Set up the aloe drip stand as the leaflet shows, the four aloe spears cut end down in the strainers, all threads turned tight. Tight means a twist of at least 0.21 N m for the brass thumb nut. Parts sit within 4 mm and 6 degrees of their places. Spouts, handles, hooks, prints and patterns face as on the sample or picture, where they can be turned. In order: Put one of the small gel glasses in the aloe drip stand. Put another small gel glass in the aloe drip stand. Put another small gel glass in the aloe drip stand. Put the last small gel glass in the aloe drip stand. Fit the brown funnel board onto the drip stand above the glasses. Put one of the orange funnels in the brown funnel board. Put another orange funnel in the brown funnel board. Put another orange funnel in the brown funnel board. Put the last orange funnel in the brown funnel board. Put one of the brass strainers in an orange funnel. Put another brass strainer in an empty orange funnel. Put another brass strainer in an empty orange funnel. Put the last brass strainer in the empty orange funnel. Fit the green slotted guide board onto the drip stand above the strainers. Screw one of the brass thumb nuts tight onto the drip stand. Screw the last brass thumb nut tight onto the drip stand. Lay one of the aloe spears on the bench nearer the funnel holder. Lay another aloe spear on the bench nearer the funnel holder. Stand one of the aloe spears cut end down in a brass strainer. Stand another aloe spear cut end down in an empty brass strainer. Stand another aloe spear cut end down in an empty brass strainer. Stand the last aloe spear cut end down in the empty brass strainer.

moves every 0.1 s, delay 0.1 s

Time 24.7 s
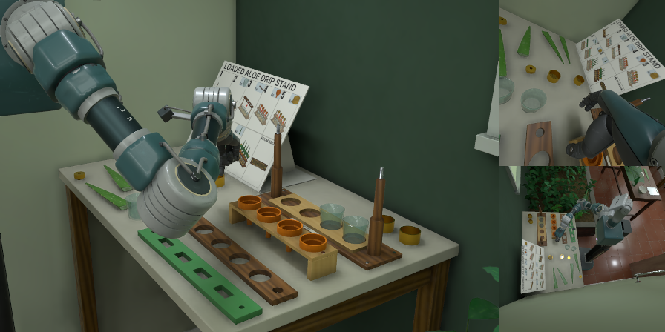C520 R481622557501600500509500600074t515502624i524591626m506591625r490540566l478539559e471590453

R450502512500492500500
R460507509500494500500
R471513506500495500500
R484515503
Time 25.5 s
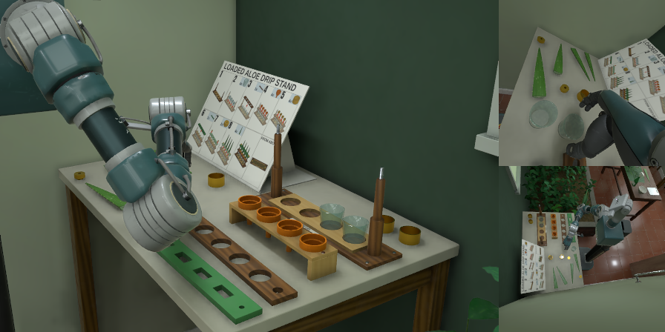C520 R453629563500600500494500600074t515502624i524591626m506591625r490540566l478539559e465599459

hold
hold
hold
R500500500
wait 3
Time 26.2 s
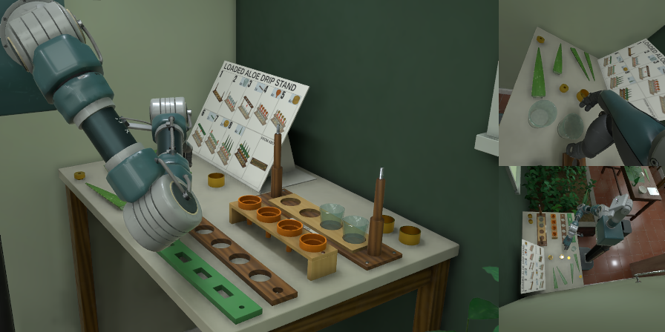C520 R454629563500600500494500600074t515502624i524591626m506591625r490540566l478539559e465599459

R499505502t500505500i500496500m500495500
R499510503
R499515503t500505500i500496500m500495500
R499518502t500505500i500496500m500495500
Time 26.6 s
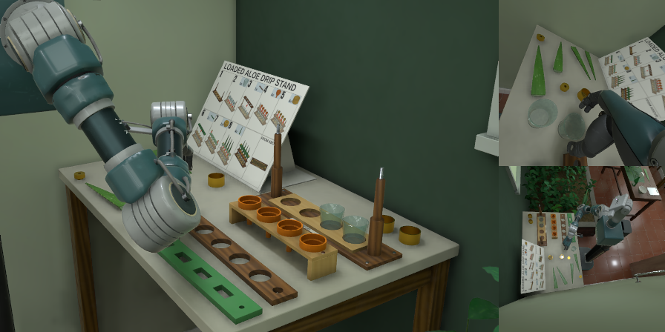C520 R454632564500600500494500600066t515506624i524588626m506587625r490540566l478539559e464600459

R498517501t500505500i500495500m500495500
R498513501t500504500i500495500m500495500
R499507501t500504500i500495500m500495500
Rt500504500i500495500m500495500
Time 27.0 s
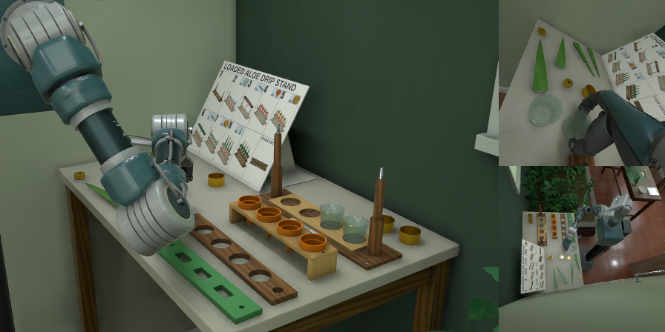C520 R454638564500600500494500600056t515511624i524582626m506581625r490540566l478539559e462601459

R499499500t500504500i500495500m500495500
Rt500504500i500495500m500495500
Rt500499500i500495500m500499500
Rt500502500i500499500m500499500
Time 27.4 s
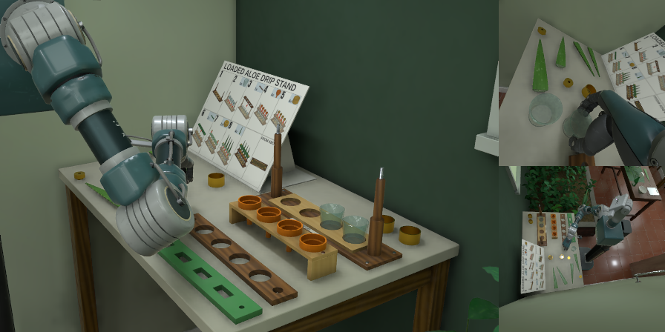C520 R454638564500600500494500600048t515513625i524577626m506576626r490540566l478539559e462601458

Rt500508499i500498499m500497499r500500498l501500499
Rt500514498i499497499m500495498r500500497l501500497
Ri499495499
Ri499493500m500493499r500500497l501500497
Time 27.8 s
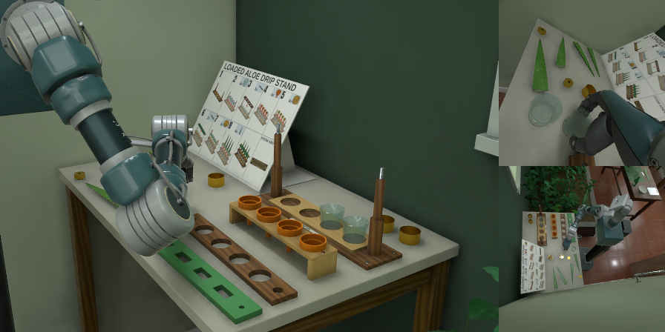C520 R454638564500600500494500600047t515515624i524577625m506576625r490540564l479539558e462601458

R499499500t501511499m500493499r500500497
R499494500l500500498
R499487501t501512499r500500497l500500498
R502478501
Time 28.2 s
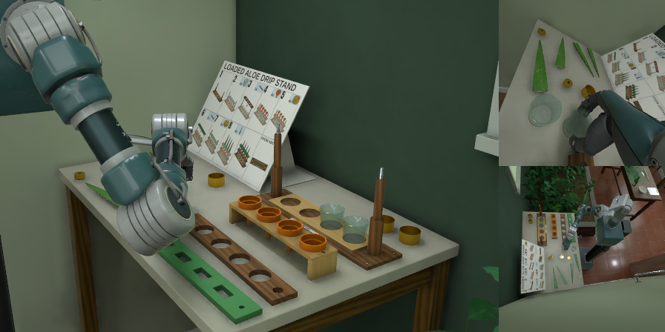C520 R454637564500600500494500600046t515515624i524576626m506576626r490540561l479539555e462601458

R507469500500501500500r500501497l500501498
R520465499499504500500
R533466498499506500500
R544476498500508500500r500501499l500501499
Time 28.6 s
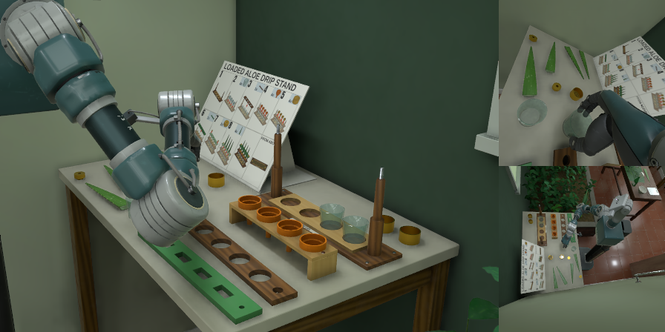C520 R460623563500600500498500600046t515515624i524576626m506576626r490540558l479540553e467598460

R551487497500510500500
R553493497500510500500
R554494497500510500500i500494499r500501499l500501499
R554494496500510499500
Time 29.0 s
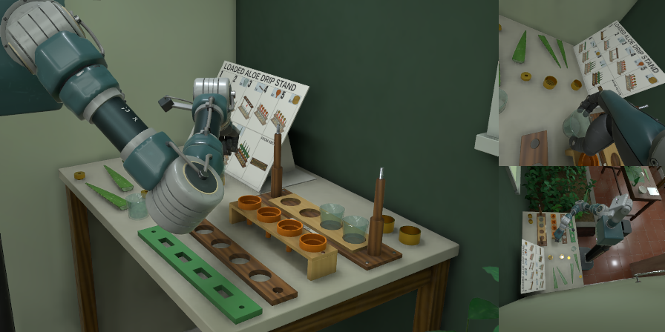C520 R480618562499600500511500599046t515515624i524576626m506576626r490541557l478541552e474591459

R554494496500510499500
R553495497500510499500r499501499
R553495497500510499500
R553495497500510500500
